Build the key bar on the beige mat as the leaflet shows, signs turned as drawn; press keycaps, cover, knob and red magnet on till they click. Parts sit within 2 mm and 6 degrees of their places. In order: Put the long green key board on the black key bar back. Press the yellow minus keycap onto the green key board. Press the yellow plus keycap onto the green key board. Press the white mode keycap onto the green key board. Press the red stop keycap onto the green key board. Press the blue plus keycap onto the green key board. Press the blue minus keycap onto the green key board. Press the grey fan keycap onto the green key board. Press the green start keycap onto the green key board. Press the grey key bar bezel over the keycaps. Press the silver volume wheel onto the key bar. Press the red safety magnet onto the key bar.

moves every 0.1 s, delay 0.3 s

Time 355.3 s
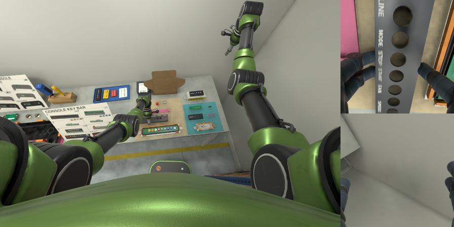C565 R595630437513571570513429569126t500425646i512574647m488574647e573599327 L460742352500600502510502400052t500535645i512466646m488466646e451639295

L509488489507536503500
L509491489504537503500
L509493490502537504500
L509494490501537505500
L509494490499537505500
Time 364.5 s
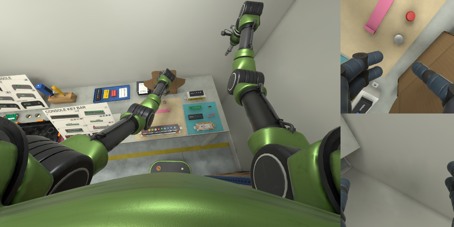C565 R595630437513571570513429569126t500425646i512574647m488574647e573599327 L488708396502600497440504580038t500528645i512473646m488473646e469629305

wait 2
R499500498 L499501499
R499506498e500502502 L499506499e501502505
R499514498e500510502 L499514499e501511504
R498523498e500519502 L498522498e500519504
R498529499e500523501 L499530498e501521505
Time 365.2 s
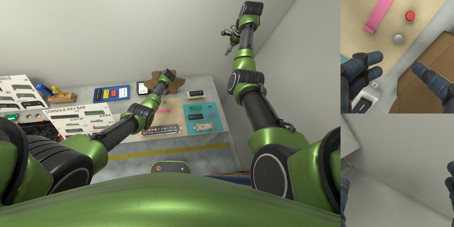C565 R595631437513571570513429569126t500425646i512574647m488574647e573599327 L488709397502600497440504580038t500528645i512473646m488473646e469628305

R498531499e500524501 L499531498e501522506
R499530498e500525501 L499531499e501522506
R499528498e500525502 L499528499e501524504
R499527497e500525502 L499527498e501525504
R499527498e500524502 L499527498e501525503
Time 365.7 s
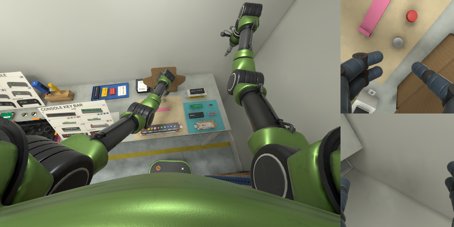C565 R594632437513571570513429569126t500425646i512574647m488574647e573598327 L488710397502600497440504580038t500528645i512473646m488473646e469627306

R499526498e500524502 L499527498e501525503
R499527498e500524502 L499527498e501525504
R499526498e500523502 L499526498e500525503
R499522498e500522503 L499522498e500526502
R499514498e500516503 L499515498e500521501
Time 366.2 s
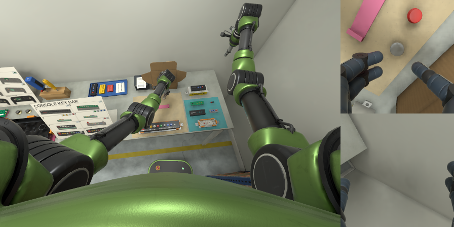C565 R594632437513571570513429569126t500425646i512574647m488574647e573598327 L488710397502600497440504580038t500528645i512473646m488473646e469626306

L499506499
hold
hold
hold
L499510498
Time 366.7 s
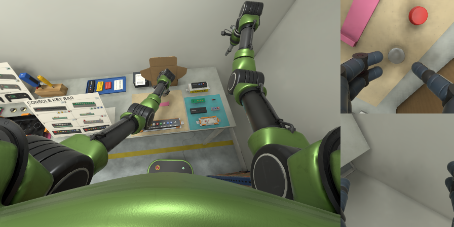C565 R594630437513571570513429569126t500425646i512574647m488574647e573598327 L488709397502600497440504580038t500528645i512473646m488473646e469628305

L500519497
L500524497
L500522497t500496500i500503500m500503500
L499515498t500495500i500504500m500504500
L499509497t500495500
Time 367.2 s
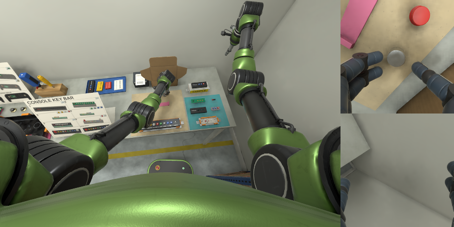C565 R595631437513571570513429569126t500425646i512574647m488574647e573599327 L488714396502600497440504580038t500528645i512473646m488473646e470626308

Lt500495500i500504500m500504500
Lt500495500i500504500m500504500
Lt500495500i500504500m500504500
Lt500495500i500504500m500504500
Lt500497499i500501500m500501500
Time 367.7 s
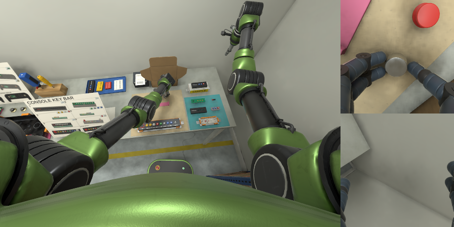C565 R594631437513571570513429569126t500425646i512574647m488574647e573599327 L488718396502600497440504580026t500521645i512478646m488478646e471622311

Lt500492496i500506498m500505498
Lt500486494i500510497m500510497
Lt500485494i500512496m500512496
Li500513496m500512496
Lm500512496
L498497496
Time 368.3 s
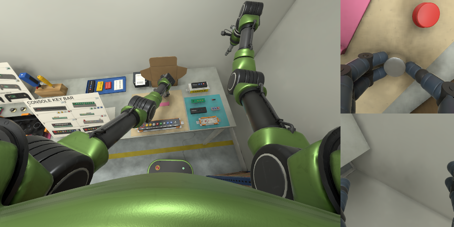C565 R594631437513571570513429569126t500425646i512574647m488574647e573599327 L488718396502600497440504580022t500518644i512479646m488479646e471622311

hold
hold
hold
hold
L499486498
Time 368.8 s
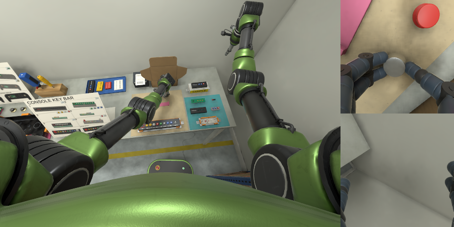C565 R595631437513571570513429569126t500425646i512574647m488574647e573599327 L488718396502600497440504580021t500518644i512479646m488480646e470624310

L499474496
L504466483501502500500
L510465466500504500500
L517468446500506500500
L521473433499508499500
R499499498 L525479424499509499500
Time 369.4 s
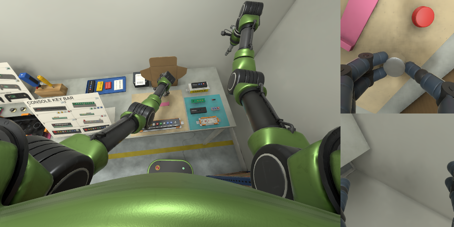C565 R595631437513571570513429569126t500425646i512574647m488574647e573599327 L489710394502600497441503581021t500518644i512480646m488480646e468633300

L526484420499509500500
L527488419499510500500
L527492419499510500500
L525496423499509500500
L523500429499508500500
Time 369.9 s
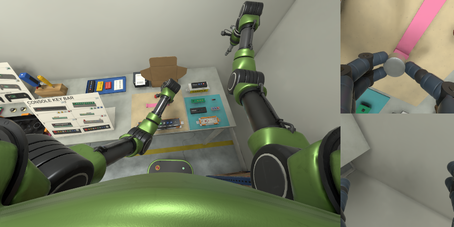C565 R595631438513571570513429569126t500425646i512574647m488574647e573598328 L498701367502600497450503587021t500518644i512480646m488480646e464647274

L518505441499507500500
L514510455499505499500
L509510472
L504506485499502499500t500488496i500513495m500512496
L501502494499501500500
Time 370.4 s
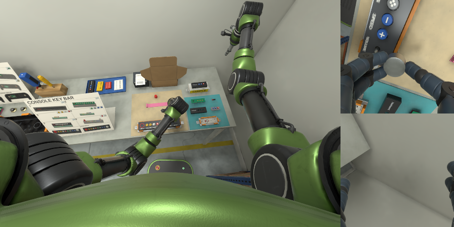C565 R594631438513571570513429569126t500425646i512574647m488574647e573598328 L508700339502600497461503592021t500518644i512480646m488480646e458652258

hold
hold
hold
hold
L500500499
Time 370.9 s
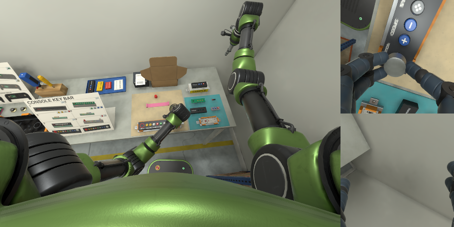C565 R594631438513571570513429569126t500425646i512574647m488574647e573598328 L510702334502600496463504593021t500518645i512480646m488480646e457652256

L500501500
hold
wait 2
L500505501498500500500
L500510502497500499500
L500512502
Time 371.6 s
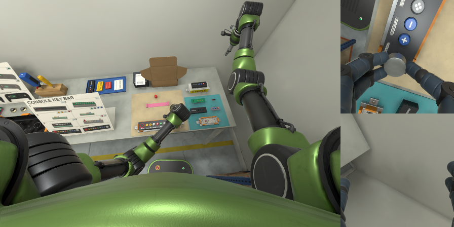C565 R594631438513571570513429569126t500425646i512574647m488574647e573598328 L510703334502600496463505593021t500518645i512480646m488480646e457652256

L499511501
L499510500
L499510499500500500500
L499509498
L499508499
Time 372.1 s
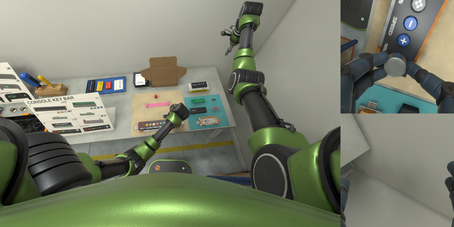C565 R594631438513571570513429569126t500425646i512574647m488574647e573598328 L511706335502600493463507593021t500518645i512480646m488480646e458652258

L500505499
hold
hold
L499501499
hold
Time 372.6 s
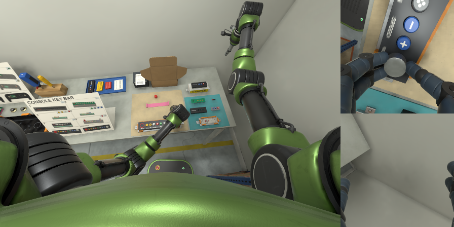C565 R594631438513571570513429569126t500425646i512574647m488574647e573598328 L511710335502600493463507593021t500518645i512480646m488481646e458652258

hold
L499500499t500493498i500506498m500506498
Lt500501500i500501500m500501500
L499499499t500502500i500499500m500499500
Lt500503500i500497500m500497500
L499499499t500503500i500496500m500496500
L499498499t500506500i500494500m500494500
L499494499t500506500i500496500m500496500
L499490498
L500485497
L501484494m500499501
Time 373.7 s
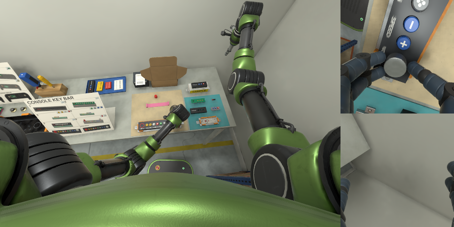C565 R594631438513571570513429569126t500425646i512574647m488574647e573598328 L511710335502600493463508593031t500523645i512476646m488476646e458652258

L504487486
L506493480
L506499480i500500501
L505504484
L503507491
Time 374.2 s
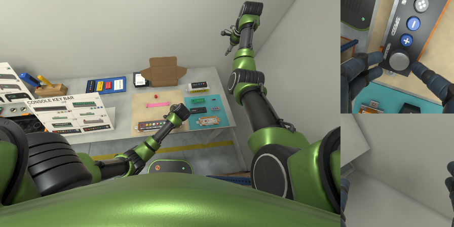C565 R594631438513571570513429569126t500425646i512574647m488574647e573598328 L511705333503600493463507593038t500528645i512473646m488473647e457652257

L501510495
L500510498
L499512498t500501501
L499512498
Lt500502502
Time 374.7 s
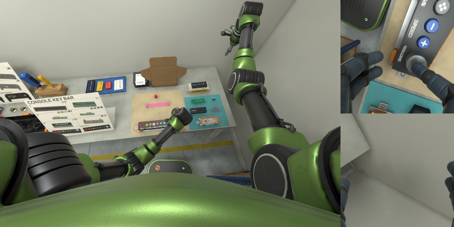C565 R595631438513571570513429569126t500425646i512574647m488574647e573598328 L513706328502600493463507593037t500527645i512473647m488473647e456653255

hold
Lt500504503
hold
Lt500505504
L500507497t500506504
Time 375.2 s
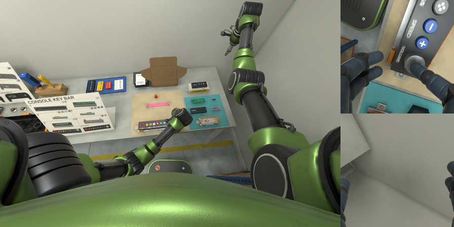C565 R595631438513570570513429569126t500425646i512574647m488574647e574598329 L513706329502600495462505593035t500525644i512473647m488473647e457653255

L500502497t500507503
L500497497
L500493498t500507502
L496487504t500498499i500502499m500502499
L490480513t500489497i500506499m500506499
L481478527t500482494i500510497m500510497
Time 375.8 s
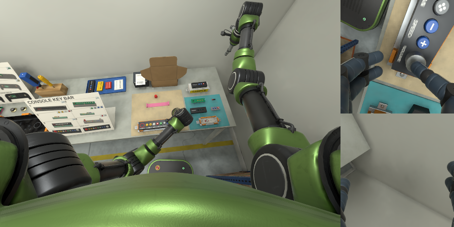C565 R595631438513571570513429569126t500425646i512574647m488574647e573598329 L513705328502600495462506593037t500527646i512473647m488473647e457653255

L471482542t500498499i500502500m500502500
L463489556t500504501m500499501
L457496564501500500500
L455500569
L454503570
